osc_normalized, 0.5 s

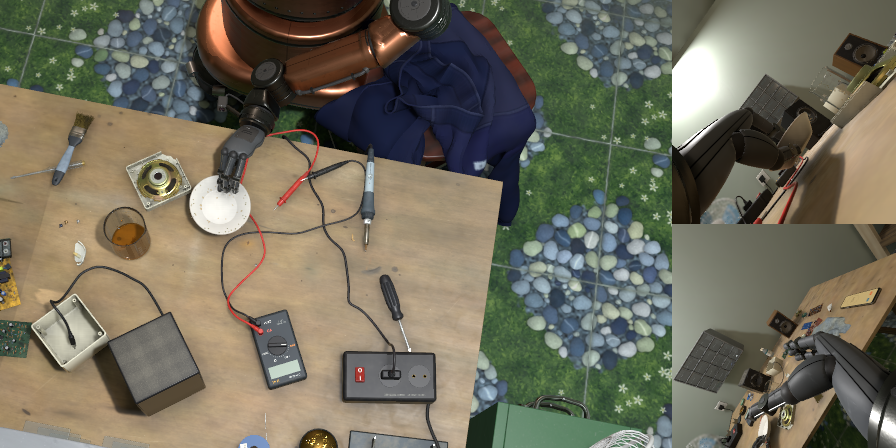R 424 -388 287, 71 69 14, 69 -66 -29, 81, tips 13 -10 103, 18 89 104, 3 90 105, -11 90 102. L 674 -27 36, 84 -10 -53, -51 17 -84, 0, tips 17 -33 104, 17 -44 106, 6 -42 105, -10 -43 101. Camera 1259 172 1775, -30 1 -95, -18 98 6

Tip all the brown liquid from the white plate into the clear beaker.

[0.000, 0.000, 0.000, 0.000, 0.000, 0.000, -1.00, 0.000, 0.000, 0.000, 0.000, 0.000, 0.000, 0.000, 0.000, 0.000, 0.000, 0.000, 0.000, 0.003, 0.001, -0.065, -0.009, 0.159, 0.026, 1.00, 0.000, 0.000, 0.000, 0.000, 0.000, 0.000, 0.000, 0.000, 0.000, 0.000, 0.000, 0.000]
